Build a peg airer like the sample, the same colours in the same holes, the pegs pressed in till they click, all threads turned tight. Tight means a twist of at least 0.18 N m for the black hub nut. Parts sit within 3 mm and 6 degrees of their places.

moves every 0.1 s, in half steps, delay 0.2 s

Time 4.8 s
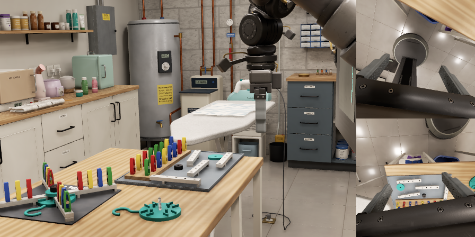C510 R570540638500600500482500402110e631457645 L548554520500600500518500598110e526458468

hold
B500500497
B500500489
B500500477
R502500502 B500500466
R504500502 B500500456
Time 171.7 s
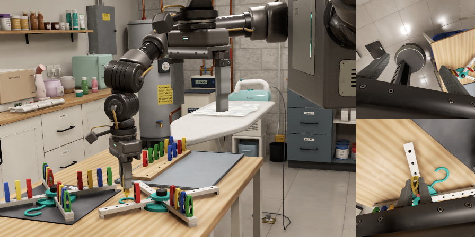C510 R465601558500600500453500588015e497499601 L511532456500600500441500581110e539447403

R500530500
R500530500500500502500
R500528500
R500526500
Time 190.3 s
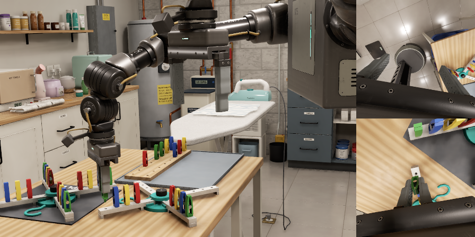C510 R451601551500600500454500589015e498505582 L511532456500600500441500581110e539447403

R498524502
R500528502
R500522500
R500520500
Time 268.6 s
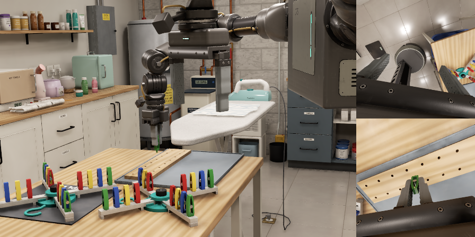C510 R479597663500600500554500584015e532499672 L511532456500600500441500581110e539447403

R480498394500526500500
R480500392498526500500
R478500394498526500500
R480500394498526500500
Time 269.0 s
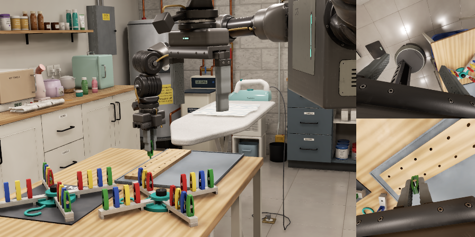C510 R474597640500600500569500573015e523500664 L511532456500600500441500581110e539447403

R480500396500526500500
R480502394500526500500
R479504398500524500500e453510430
R484514421500518500500
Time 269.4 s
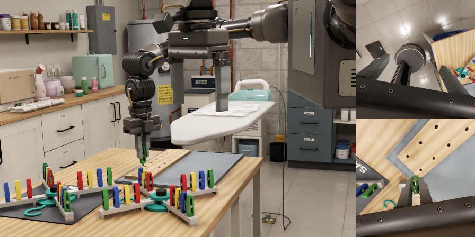C510 R470597617500600500581500558015e513503652 L511532456500600500441500581110e539447403

R490522449500512500500
R496518478498506500500
hold
hold
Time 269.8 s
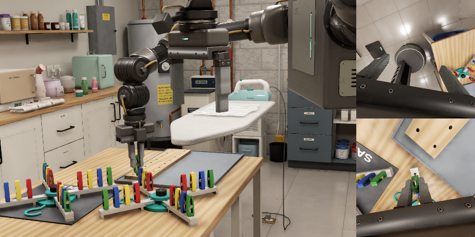C510 R467601605500600500587500550015e508506642 L511532456500600500441500581110e539447403

hold
R500512500502502500500
R500524500
R502530500
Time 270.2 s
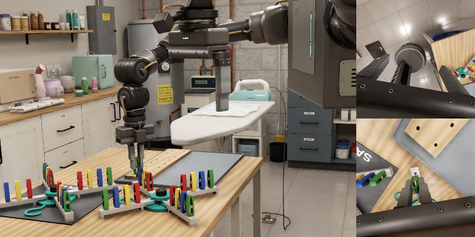C510 R467602605500600500587500549015e508506642 L511532456500600500441500581110e539447403

R502530500
R500530500
R502530502
R502528502
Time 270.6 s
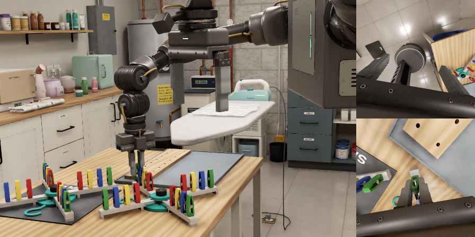C510 R468606605500600500587500549015e508509641 L511532456500600500441500581110e539447403

hold
R500522502
hold
R502518502
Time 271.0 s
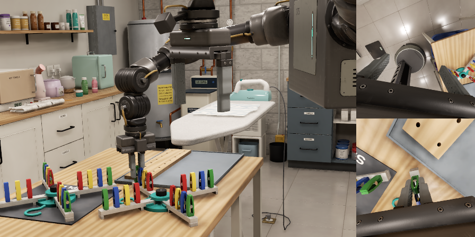C510 R468608605500600500587500549015e508510640 L511532456500600500441500581110e539448403

R502510502
R502502502500500498513
R502500502
hold
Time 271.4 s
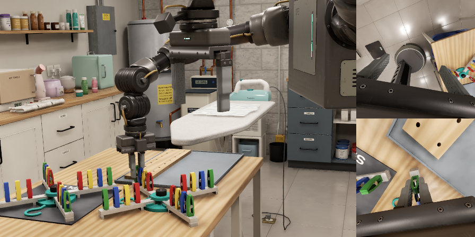C510 R468608605500600500587500549015e508510641 L511532456500600500441500581110e539448403

hold
R500492498
R500470498
R500442500
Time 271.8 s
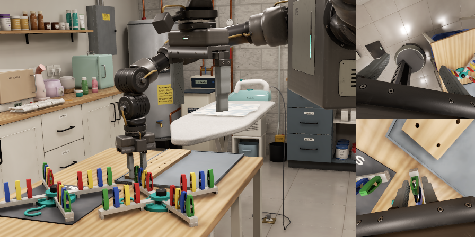C510 R468607605500600500587500549028e508510641 L511532456500600500441500581110e539447403

R502416500500504500500e505440518
R508402499500508500532e501418514
R516394495500512500500e505400512 Le500500498
R529396490500516500500e509400511
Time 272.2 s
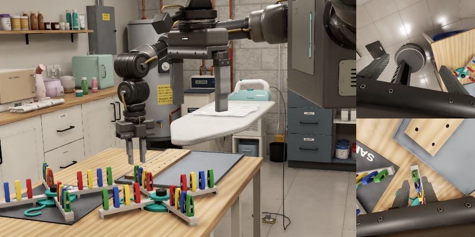C510 R468591605500600500589500546032e508498644 L511532456500600500441500581110e539447403

R547404483500518498500e517402513
R566420477498520498500e521420514
R584446472498520498500e521452518
R599468467500518498500e515474515
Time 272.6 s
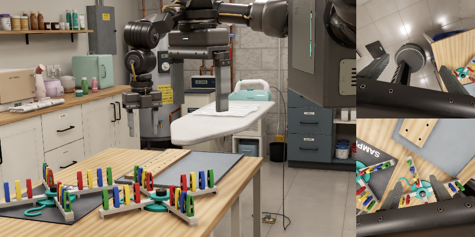C510 R478571602499600500594501535060e512478647 L511532456500600500441500581110e539448403

R605488464500518498500e508472503
R603500463500518498500e501474492
R593506467500516498500
R574508473500512498500
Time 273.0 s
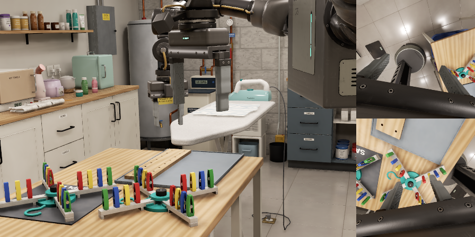C510 R499567595499600500598500522060e514472648 L511532456500600500441500581110e538447403

R541506485498506498500
hold
hold
R500500500500500500500
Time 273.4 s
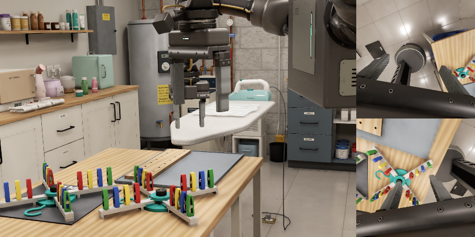C510 R509568591500600500599500516060e513472646 L511532456500600500441500581110e539447403

R500500498
hold
hold
hold
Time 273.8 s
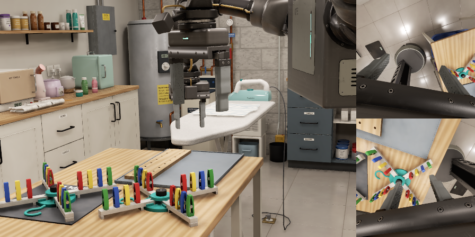C510 R509568591500600500599500516060e512472646 L511532456500600500441500581110e539447403

hold
hold
hold
hold
hold
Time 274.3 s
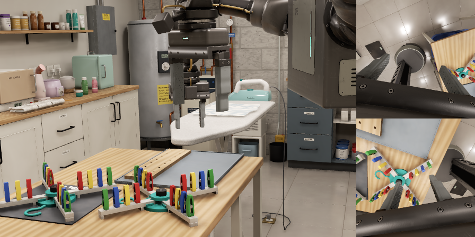C510 R509568591500600500599500516060e512472646 L511532456500600500441500581110e539447403

hold
hold
hold
hold
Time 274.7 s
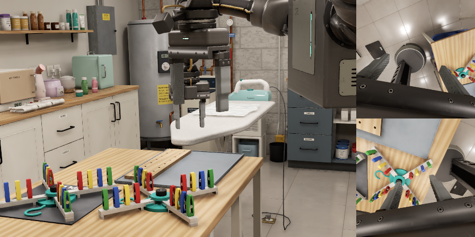C510 R509568591500600500599500516060e512472646 L511532456500600500441500581110e539447403

hold
hold
hold
hold
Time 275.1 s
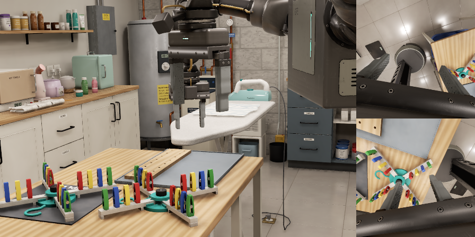C510 R509568591500600500599500516060e512472646 L511532456500600500441500581110e539447403

done
